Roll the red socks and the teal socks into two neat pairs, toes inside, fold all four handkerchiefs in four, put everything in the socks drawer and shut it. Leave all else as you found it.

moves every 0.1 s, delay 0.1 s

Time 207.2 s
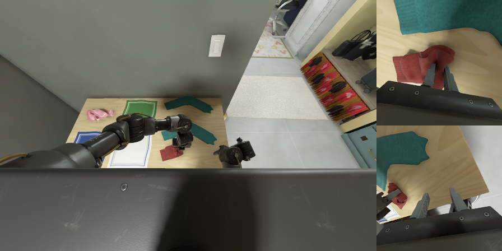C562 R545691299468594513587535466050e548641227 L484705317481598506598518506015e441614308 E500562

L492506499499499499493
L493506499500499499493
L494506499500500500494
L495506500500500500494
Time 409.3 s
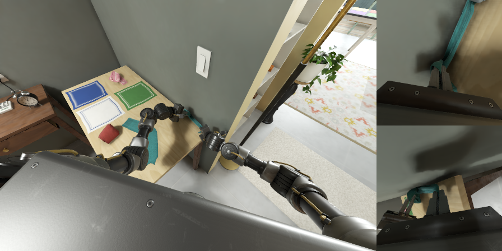C555 R522673361480564574544573448004e593624272 L499668391566561543459578452004e440633299 E515555

hold
hold
hold
R500499499500499500500
R498499499 L498499499 B500500498
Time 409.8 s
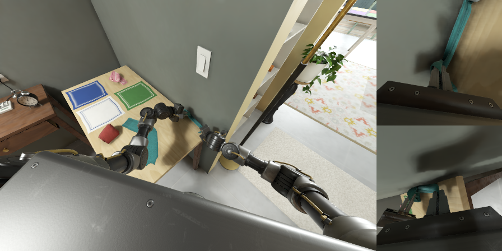C555 R522673361479564574544573449004e593623272 L499668391566562543459578452004e440633300 E515555

R497499500 L496499499 B500500495
R496499500500499499500 L495499499500499500500 B500500491
R495499500e498497505 L494499500 B500500487
R493499500500498500500 L492499499501499500500 B500500484
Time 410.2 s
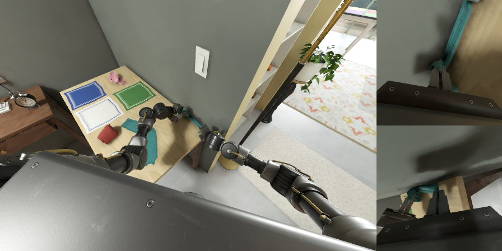C555 R520672361478564573546573449004e592623273 L497668391566562543459577451004e440633300 E515555

R491500501500498500500 L488499499501498500500 B500500482
R488499501500497500500 L484499498500497500500 B500500480
R485499500500497500500 L482498498500498500500 B500500479
R484499501500497500500 L481499497500498500500 B500500478
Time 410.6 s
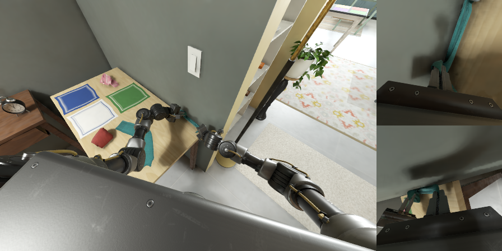C555 R515672362475564573547573451004e589623274 L491668391564562546461577450004e437634297 E515555

R483499501500497500500 L481499497500497500500 B500500479
R483499500500496499500e489497507 L481498497501497500500e493503492 B500500480
R483499500500496499500e489497508 L482498497501498500500 B500500481
R484499500500497500500e490498506 L483498497501498499500 B500500483
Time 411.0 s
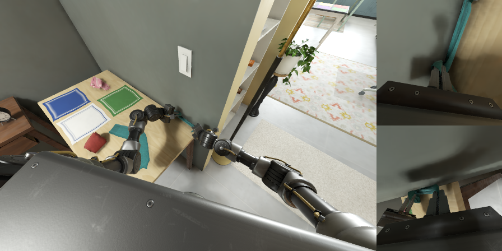C555 R507673363472564571550573454004e584622277 L481668390561562550464577448004e433636294 E515555

R485500499500497500500 L485498497501498499500 B500500486
R487499498500497500500 L486498497500498499500 B500500490
R489499498500497500500 L488498497500498500500 B500500494
R491500499 L489498497
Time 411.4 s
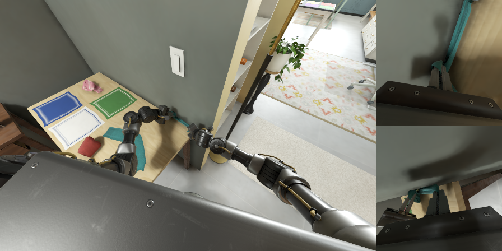C555 R501672363468564570552574456004e580622279 L474668389559562552466577446004e429636292 E515555

R492500499500499499500 L491498497501499500500
R493499498500499499500 L492499497
L496499498
R499500499500499500500 L498499499500500500500
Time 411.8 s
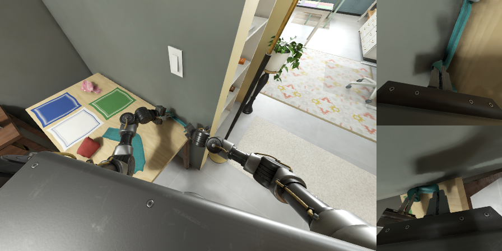C555 R497672363467564569553573457004e577622280 L469668388558561554467578446004e426637290 E515555

hold
hold
L502499499
L508499494
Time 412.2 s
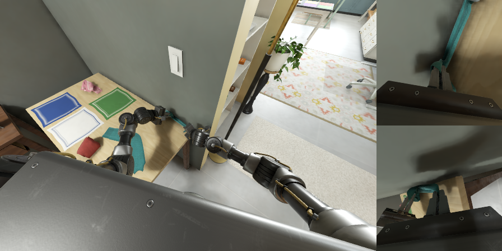C555 R496673363466564569553573458004e576622280 L469668388558562554468578446004e426637290 E515555

L515499489
L513499491
L507499495
hold
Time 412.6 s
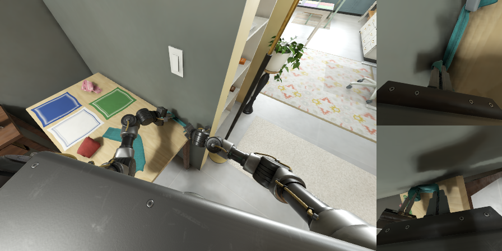C555 R496673363466564569553573457004e577622280 L472668386557562554468577445004e428638287 E515555

L505498496
R502499499
L507498494
L511498491
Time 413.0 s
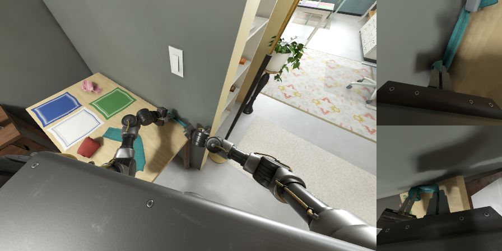C555 R497673363466564569553573457004e577622280 L473668386557562554468577445004e429638287 E515555

L513498490
hold
hold
hold
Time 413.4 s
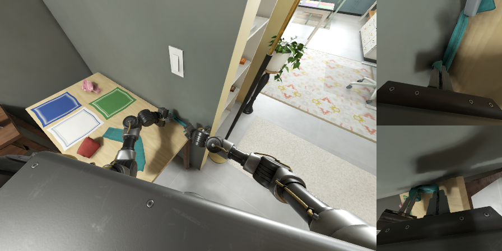C556 R497673363466565569553573457004e577622279 L474668385556562555469577445004e430639285 E515555

hold
L512497490
L514497488
L514498489
R502498497
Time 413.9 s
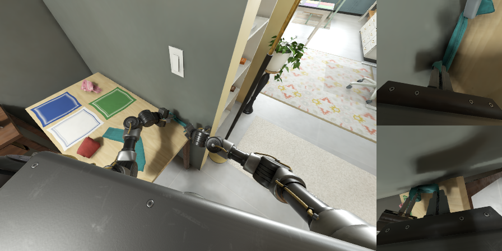C556 R497673363466565568553573457004e577622279 L475668384555562556469577444004e431639283 E515555

hold
L512496490
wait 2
L514497488
L515496487
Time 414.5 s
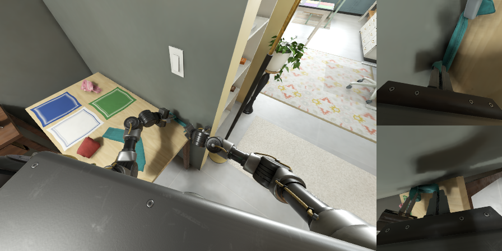C556 R497673362466565568553573457004e577622279 L475668384555562556469577444004e432640283 E515555

L515496488
L515496488
hold
hold
hold
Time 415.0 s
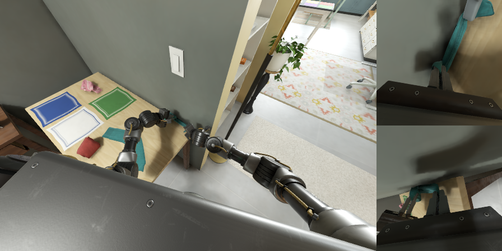C556 R497673362466565568553573457004e578622279 L476668383554562556469577444004e432640282 E515555

L516496487
L518496486
hold
hold
hold
